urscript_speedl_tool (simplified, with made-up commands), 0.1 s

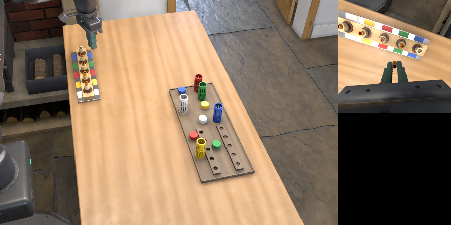R -282 936 1291, 0 100 0, -59 0 81, 11. Base. Camera 1040, 0 71 71, 100 0 0

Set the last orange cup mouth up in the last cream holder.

speedl(in_tool([0.042, 0.196, 0.031, 0.00, 0.00, 0.00]), a=5)
rq_move(236)
set_base([0.000, 0.000, 0.00])
